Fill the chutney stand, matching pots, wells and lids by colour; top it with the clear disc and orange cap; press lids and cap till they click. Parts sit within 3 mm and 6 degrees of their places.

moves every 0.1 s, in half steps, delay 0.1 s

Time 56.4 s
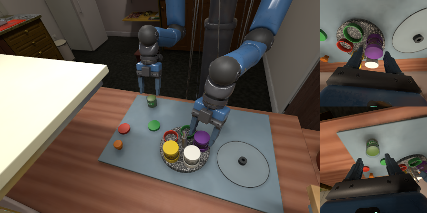C546 R481615384490594467596500472064e517586472 L526618324478594474577501436054e589575400

R500532500
R500542500
R500546500 L500500500
R500536500 L500496500
R500522500 L500490500
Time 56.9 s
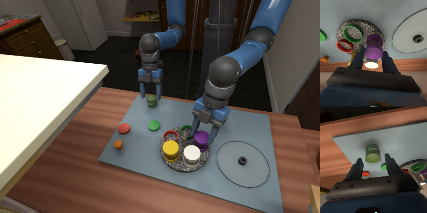C546 R481625384491594467596500472064e518586475 L526618324478594474577501436050e589575400

hold
R500502503 L500494500
hold
hold
R500500500500500500474 L500504500
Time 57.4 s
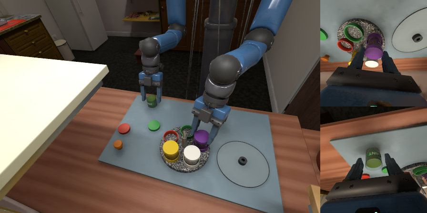C546 R481627384490594467596500472064e518586475 L526616324478594474577501436050e589575400

R500502500 L500510500499500499513
L500510500
L500504500
hold
hold
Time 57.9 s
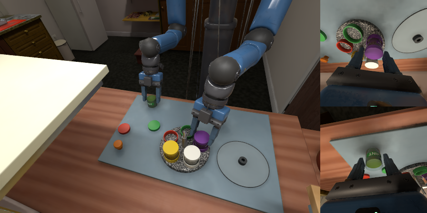C546 R481627384490594467596500472049e518586475 L526618324478594474577500436063e589575400

hold
L501498501
R500498500500498500494 L506490508
R501494499 L515482519
R507486493 L532480542
